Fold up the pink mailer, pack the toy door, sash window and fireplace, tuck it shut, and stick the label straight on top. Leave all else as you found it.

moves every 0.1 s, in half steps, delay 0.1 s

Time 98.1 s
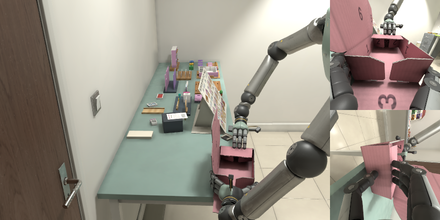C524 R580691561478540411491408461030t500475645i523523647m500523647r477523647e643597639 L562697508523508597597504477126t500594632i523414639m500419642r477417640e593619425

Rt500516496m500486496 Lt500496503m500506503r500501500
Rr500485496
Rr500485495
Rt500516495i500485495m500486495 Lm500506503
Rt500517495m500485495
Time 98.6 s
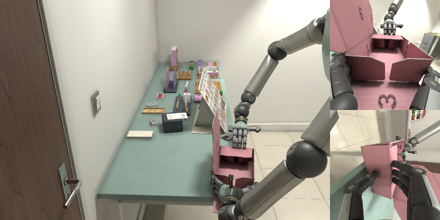C524 R580691561478541411491409461029t500475645i523523647m500523647r477523647e643597639 L561697508523508597597504477126t500594632i523415640m500419642r477418640e593619425

Rr500484495
hold
Ri500485495m500485495
Rt500518495r500484494
Ri500485495m500485495
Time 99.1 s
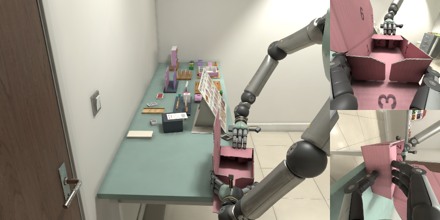C524 R580691561478541411491409460029t500475645i523522647m500522647r477522647e643596639 L561697508522508597597504477126t500594632i523416640m500420642r477418640e593619425

hold
Rt500519494
Ri500484495m500484495
Rr500484494
Rt500520494
hold
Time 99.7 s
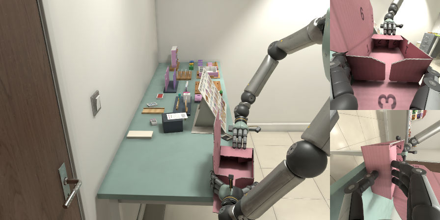C524 R580691561478541411491409460029t500475645i523522647m500522647r477522647e643596639 L561697508522508597597504477126t500594632i523416640m500420642r477418640e593619425

Rr500483494
Li500501500
Rt500520493 Li500500499
Rt500521493
R500508491503500499500i500483495m500483495e487502494 Li500503502m500504502
R498510490515500496500e482486500
R497510487528502494500e480476504
